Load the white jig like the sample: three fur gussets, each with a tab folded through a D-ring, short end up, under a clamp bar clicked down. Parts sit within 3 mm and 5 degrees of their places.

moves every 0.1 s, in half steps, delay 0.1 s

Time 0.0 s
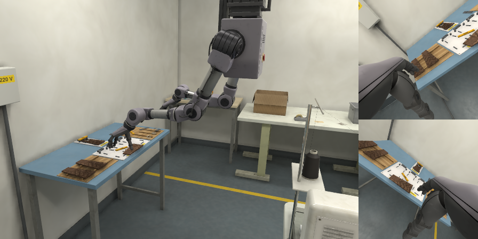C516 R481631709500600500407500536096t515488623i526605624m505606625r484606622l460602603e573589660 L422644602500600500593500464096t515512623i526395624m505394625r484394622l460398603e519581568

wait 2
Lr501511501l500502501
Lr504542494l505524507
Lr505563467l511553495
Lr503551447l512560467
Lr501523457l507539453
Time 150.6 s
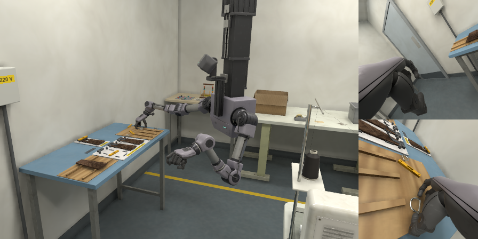C516 R415696837498600499411498454028t516517608i524576610m505544574r489540566l473538560e503642806 L493662575457588482581547535023t515480608i523428609m505456574r489460566l473463560e578694614

hold
Rt500505500i500497500
Rt499506500i499495500
hold
Ri500495500
Ri499495500
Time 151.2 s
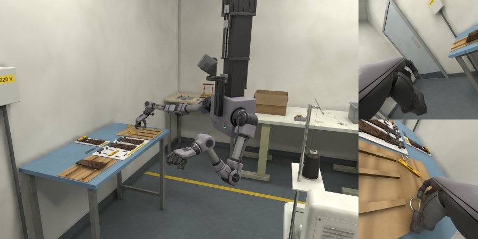C516 R415696837498600499411498454021t515522608i523571609m505544574r489540566l473538560e503642806 L493662575457588482581547535023t515480608i523428609m505456574r489460566l473463560e578694614

Rt500502500i500498500
Rt501500500m500500499r500500499
Rt501502500i500497499m500500497r500500497l500500498
hold
Rt500504500i499495499m500500497r500500497l500500497
R502500499m500500497r500500497
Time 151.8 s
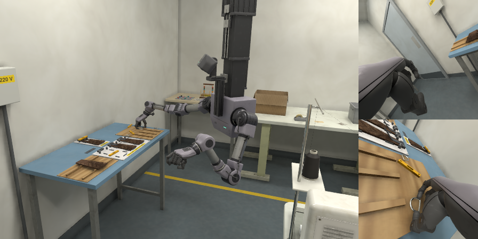C516 R415696837498600499411498454019t515522608i523569609m505544572r489540564l473538558e503642806 L493662575457588482581547535023t515480608i523428609m505456574r489460566l473463560e578694614

Rm500500497l500500498
R500496500t501504499m500500497r500500497l500500498
R500488500m500500497r500501498l500500498
R500476500
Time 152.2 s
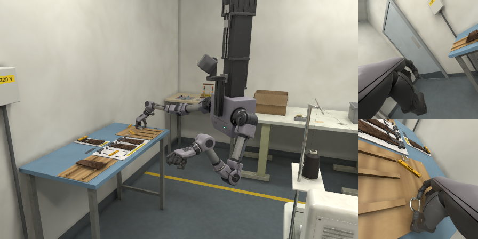C516 R415695837498600499411498455019t515523608i523569610m505544569r489540561l473538556e503642806 L493662575457588482581547535023t515480608i523428609m505456574r489460566l473463560e578694614

R501462502t501505499i500495498m500500497r500501498l500501498
R495452491502498499500
R487448471503494501500m500500497r500501497l500501498
R477456444505486506500
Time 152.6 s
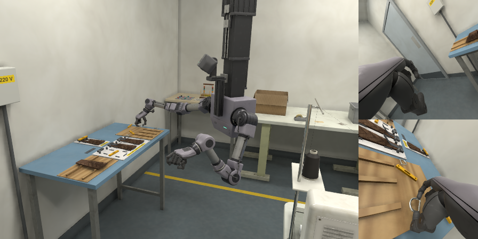C516 R415689837498600499411498454019t515523608i523569610m505544566r488542559l473538554e505640808 L493662575457588482581547535023t515480608i523428609m505456574r489460566l473463560e578694614

R470476416508480507500
R467492398509476509500m500501499r500501499l500501499
R470496391510474511500
R476496390508474511500
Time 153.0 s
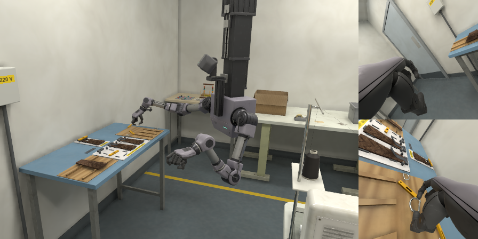C516 R408682819493600505419497442019t515523609i523569610m505544563r488543556l473539552e506643808 L493662575457588482581547535023t515480608i523428609m505456574r489460566l473463560e578694615

R485494390508474511500
R494496393508474511500
R500496387506474511500
R504496387506476511500
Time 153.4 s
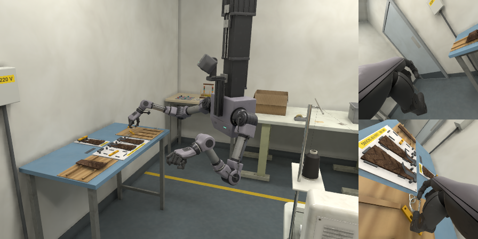C516 R404681796483598510432496427019t515523609i523569610m505545563r488543556l472540551e506650805 L493662575457588482581547535023t515480608i523428609m505456574r489460566l473463560e578694615

R510496393506478511500
R515498404506478511500
R515498420505482509500
R511498440501488506500
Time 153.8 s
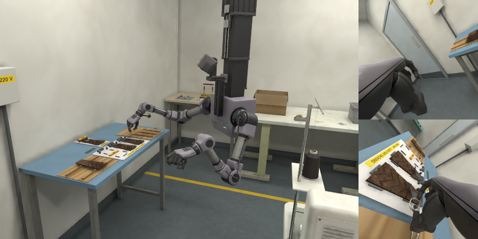C516 R406679772473596511446495416019t515523609i523569610m505545563r488543556l472540551e506658800 L493662574457588481581547535023t515480608i523428609m505456574r489460566l473463560e578694615

R507498458500490504500
R505498475
hold
hold
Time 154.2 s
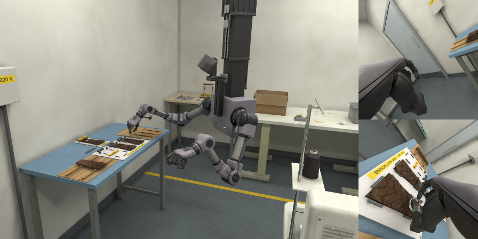C516 R408679762469594510453494412019t515523609i523569610m505545563r488543556l472540551e506662796 L493662575457588482581547535023t515480608i523428609m505456574r489460566l473463560e578694614

hold
hold
R494510489
R487520480498502501500
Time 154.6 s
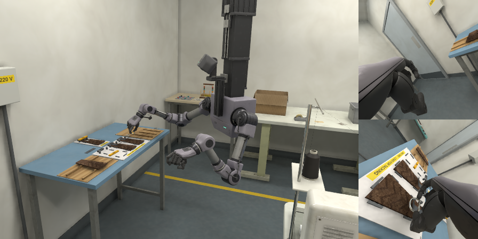C516 R408679762469594510453494412019t515523609i523569610m505545563r488543556l472540551e506662796 L493662575457588482581547535023t515480608i523428609m505456574r489460566l473463560e578694614

R484526474496502502500
R483524477497502504500
R485522488498502501500
R484518499499502498500
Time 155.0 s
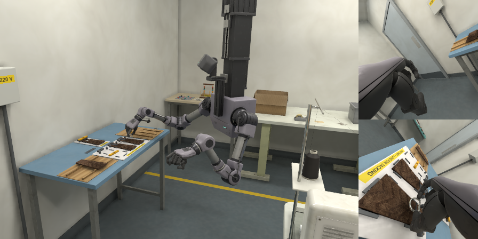C516 R404685757468594509452491413019t515523609i523569610m505545563r488543556l472540551e504667789 L493662574457588481581547535023t515480608i523428609m505456574r489460566l473463560e578694614

R485512506500500496500
R487510505500500496500
R488508504497500495500
R492506502496500493500
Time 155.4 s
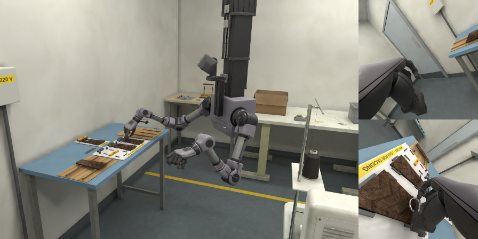C516 R401687757471595508451492413019t515523609i523569610m505545563r488543556l472540551e502668785 L493662575457588482581547535023t515480608i523428609m505456574r489460566l473463560e578694614

R495504503499500494500
R495506503499500494500
R492506502496500493500
R492504502496500493500
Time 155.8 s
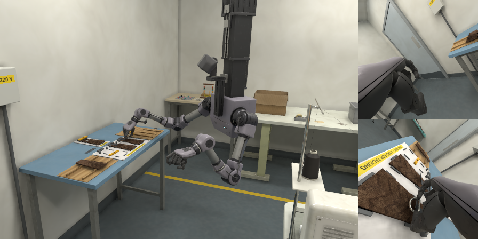C516 R400689758476597506451493413019t515523609i523569610m505545563r488543556l472540551e499666782 L493662575457588482581547535023t515480608i523428609m505456574r489460566l473463560e578694614

R495504503498500492500
R495504503499500494500
R494504501497500495500
R495504503497500495500
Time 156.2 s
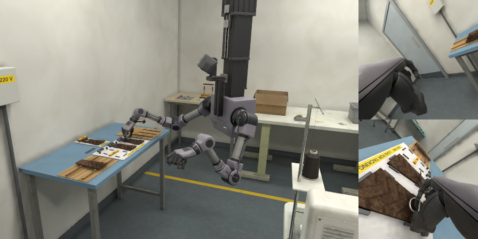C516 R399690758481598504450494413019t515523609i523569610m505545563r488543556l472540551e496665779 L493662575457588482581547535023t515480608i523428609m505456574r489460566l473463560e578694614

R495504503499500494500t500505498l500501499
R495504503499500494500
R496504500497500495500
R496504500497500495500
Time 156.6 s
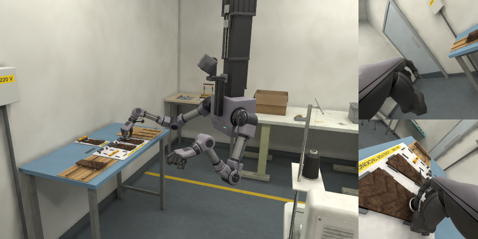C516 R398691759486599502450495413019t515523608i523569610m505545563r488543556l472541551e493663777 L493662575457588482581547535023t515480608i523428609m505456574r489460566l473463560e578694614

R495504503499500494500
R495504503499500494500
R495504503
R496502502498500496500
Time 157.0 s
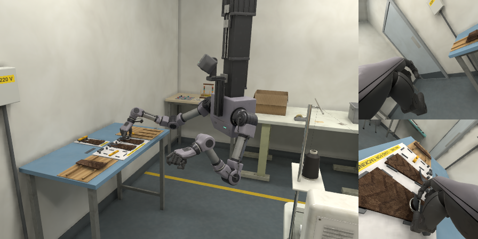C516 R397692759490599501450496413019t515523608i523569610m505545563r488543556l472541550e490660774 L493662575457588482581547535023t515480608i523428609m505456574r489460566l473463560e578694614

R496502502498500496500
R494500501498500496500
R494502501498500496500
R496502502498500496500
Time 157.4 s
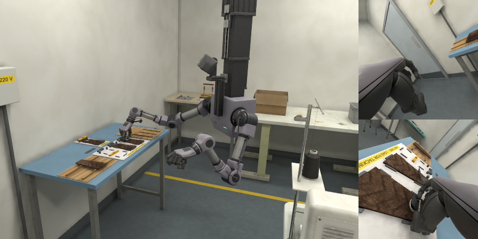C516 R396692759493600499450496414019t515523608i523569610m505545563r488543556l472541550e488658773 L493662575457588482581547535023t515480608i523428609m505456574r489460566l473463560e578694614

R496502502
R496502502500500496500
R496502500
R496500500498500496500
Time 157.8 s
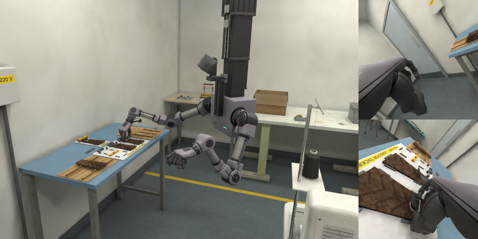C516 R395693760495600499450496414019t515523608i523569610m505545563r488543556l472541550e486656771 L493662575457588482581547535023t515480608i523428609m505456574r489460566l473463560e578694614

R496500502
hold
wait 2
Rt501503499i500498499
Rt499500500i500499500
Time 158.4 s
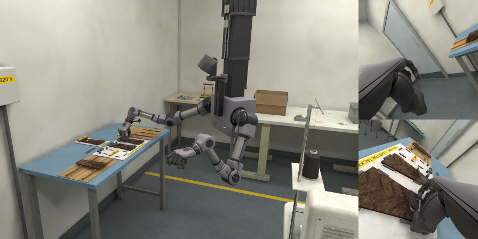C516 R395693760497600498450496414019t515523608i523569610m505545563r488543556l472541550e485654769 L493662575457588482581547535023t515480608i523428609m505456574r489460566l473463560e578694614

Rt500499500i500501500
hold
Rt500498500i500502500
Rt500496500i500505500m500499504r500498504l500498503
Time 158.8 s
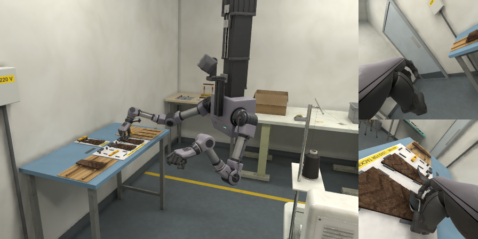C516 R395693760497600498450496414020t514522608i523569610m505545563r488543556l472541550e485654769 L493662575457588482581547535023t515480608i523428609m505456574r489460566l473463560e578694614

Rt501494500i501507500m500499506r500497506l500499504
Rt501496500m500500506r500497507l500499504
Rm500500506r500499506l500499505
Rm500500505r500500504
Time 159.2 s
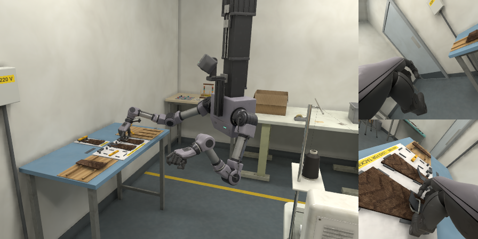C516 R395693760497600498450496414029t515517608i524576610m505544568r489540561l472539554e485654769 L493662575457588482581547535023t515480608i523428609m505456574r489460566l473463560e578694614

R502496499m500499504r500500503l500499504
R502486499
R510480497m500500501
R523476492m500500501
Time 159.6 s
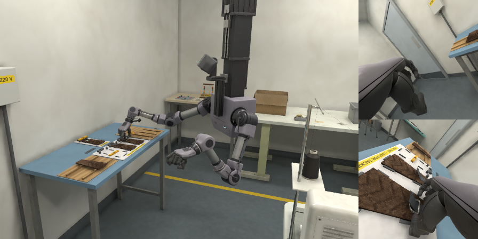C516 R395692760497600498450496414029t515516608i524577610m505543573r489540566l473538559e485654770 L493662575457588482581547535023t515480608i523428609m505456574r489460566l473463560e578694614

R531482490503502505500
R530488489506502511500
R527496491506502515500
R518500491507500517500
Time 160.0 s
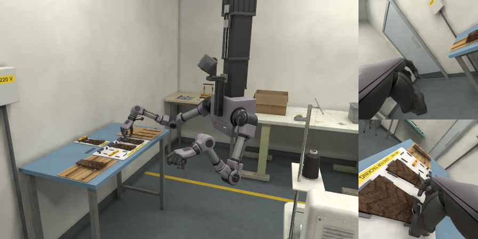C516 R401687758492600501449496414029t515516608i524577610m505543574r489540566l473538559e492661777 L493662575457588482581547535023t515480608i523428609m505456574r489460566l473463560e578694614

R513502495507500517500
R511502494507502517500
R510504497507502517500
R510504497507502517500
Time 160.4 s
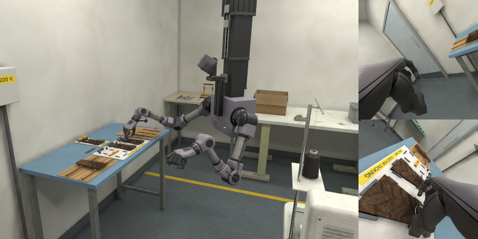C516 R403687757479598506449494414029t515516608i524577610m505543574r489540566l473538559e500667783 L493662575457588482581547535023t515480608i523428609m505456574r489460566l473463560e578694614

R510502497507500514500
R507502496506500511500
R504500498
R502500499501500502500
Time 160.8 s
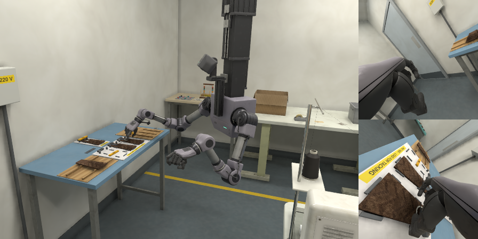C516 R405688756469594511449493414029t515516608i524577610m505543574r489540566l473538559e505670787 L493662575457588482581547535023t515480608i523428609m505456574r489460566l473463560e578694614

R500500500
hold
hold
Rt500505500i499496500
Rt500507500i499495500
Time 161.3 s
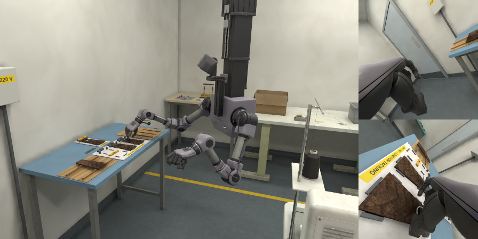C516 R405688756468594512449493414029t515516608i524577610m505543574r489540566l473538559e506670787 L493662575457588482581547535023t515480608i523428609m505456574r489460566l473463560e578694614

Ri499495500
Ri499495500
Ri499495500
Rt500501500i499495500
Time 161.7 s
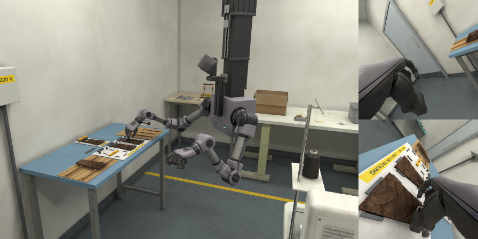C516 R405688756468594512449493414019t515523608i523570610m505543574r489540566l473538559e506670787 L493662575457588482581547535023t515480608i523428609m505456574r489460566l473463560e578694614

Rt500502500i499495500
Rt500502500i499495500
Rt500503500i499495500
Rt500503500i499495500
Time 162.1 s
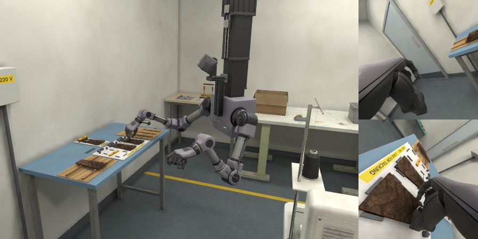C516 R405688756468594512449493414013t515525608i522564610m505543574r489540566l473538559e506670787 L493662575457588482581547535023t515480608i523428609m505456574r489460566l473463560e578694614

Rt500503500i499495500
Rt500503500i499494500
Rt500504500i499494500
Rt500504500i499494500
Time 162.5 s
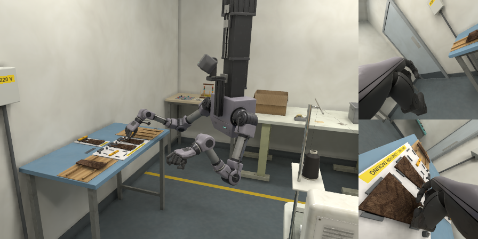C516 R405688756468594512449493414006t515529609i522557610m505543574r489540566l473538559e506670787 L493662575457588482581547535023t515480608i523428609m505456574r489460566l473463560e578694614

Rt500504500i499494500
Rt500504500i500496499
Rt500505500
Rt500505500
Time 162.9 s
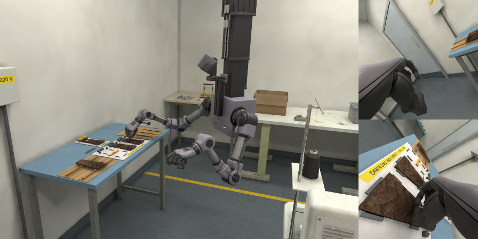C516 R405688756468594512449493414000t515534609i521550610m505543574r489540566l473538559e506670787 L493662575457588482581547535023t515480608i523428609m505456574r489460566l473463560e578694614

R495500503t500505500
R483502507t500505499
R475498509t500505499
R473492509t500501499i500499499
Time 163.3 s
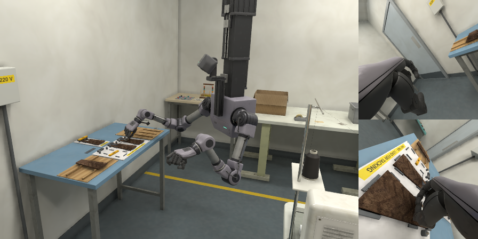C516 R403688757468594511449493414000t515539609i521551609m505543574r489540566l473538559e504670786 L493662575457588482581547535023t515480608i523428609m505456574r489460566l473463560e578694614

R473490509t501502499i500497499m500500498r500500498l500500499
R473494509m500500497r500500497l500500498
R473500509i500497499m500500497r500500497l500500497
R473502509m500500497r500500497
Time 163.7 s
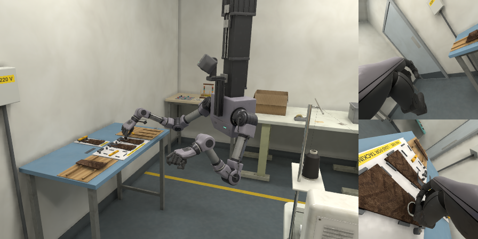C516 R398687759468594511449493414000t515539608i521550609m505543572r489540564l473538558e499667782 L493662575457588482581547535023t515480608i523428609m505456574r489460566l473463560e578694614

R473504509m500500497r500501498l500500498
R474508511r500501498
R476512510
R478514509
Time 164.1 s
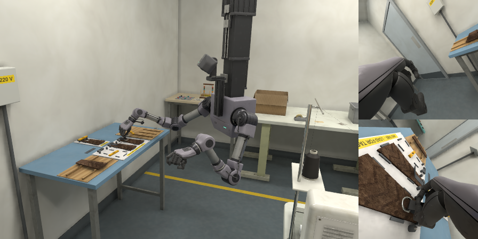C516 R392688761468594511449493414000t515539609i521550609m505543569r489541561l473538556e495665777 L493662575457588482581547535023t515480608i523428609m505456574r489460566l473463560e578694615

R485514506
R494508501
R500494500
R503474501l500501499
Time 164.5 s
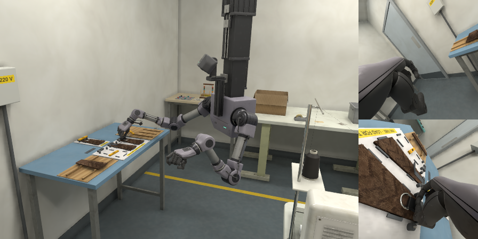C516 R389690762468594511449493414000t515539609i521550609m505543569r489541561l473538555e492663774 L493662575457588482581547535023t515480608i523428609m505456574r489460566l473463560e578694614

R503462501
R502466499
R502476499t500502499i500498499
hold
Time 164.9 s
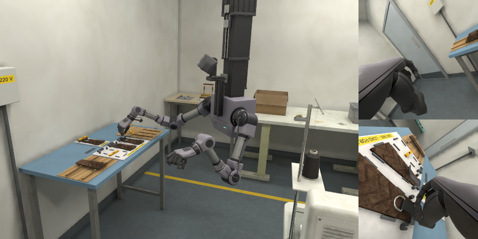C516 R389683762468594512449493414000t515539609i521550609m505543569r489541561l473539554e492662775 L493662575457588482581547535023t515480608i523428609m505456574r489460566l473463560e578694614

hold
hold
R505500506499506498500t500499499i500501499l500500501
R510500515497512495500t500491502i501511501m500500502r500500502l500499502
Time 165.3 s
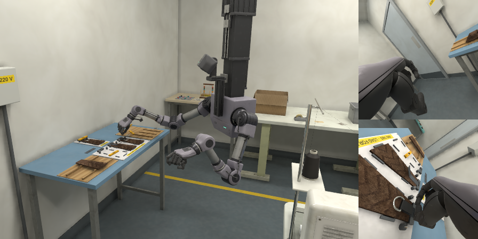C516 R389683762468594512448493415000t515539608i521550609m505543569r489541561l473539554e492661775 L493662575457588482581547535023t515480608i523428609m505456574r489460566l473463560e578694614

R515500524496518493500t500483500i502522501m500500505r500499505l500499504
R519500533493526490500t500481500i502524501m500500505r500499505l500499504
R523500540492530489500t500486500i501515500
R524500542492532489500t501493499
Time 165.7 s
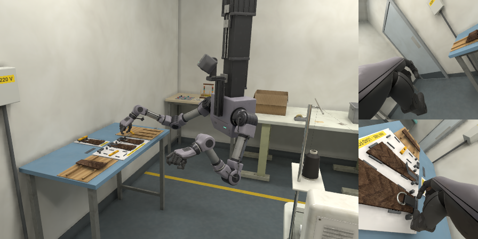C516 R393683768476596512435494425021t515522609i523572610m505543573r489540565l473538559e495662780 L493662574457588482581547535023t515480608i523428609m505456574r489460566l473463560e578694614

R524500542492532489500
R527502542490532489500
R528502544488532490500t500499500
R526502545488532490500
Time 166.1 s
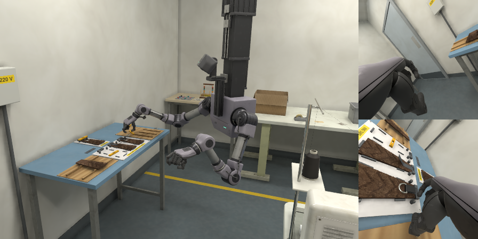C516 R399683778487599510418495443026t516518608i523575610m505543574r489540566l473538559e500662789 L493662574457588482581547535023t515480608i523428609m505456574r489460566l473463560e578694614

R525500543488532490500
R523500540489530492500
R520500535490526494500
R517500527491520496500
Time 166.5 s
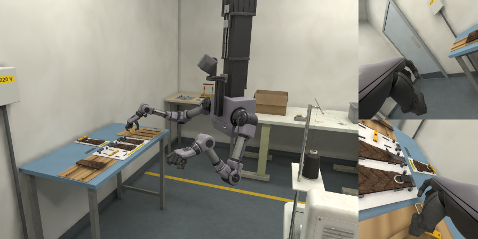C516 R404683786494600504408496462027t516517608i523575610m505543574r489540566l473538559e507658800 L493662575457588482581547535023t515480608i523428609m505456574r489460566l473463560e578694614

R512500519494514497500
R508500511496510497500
R503500505
hold
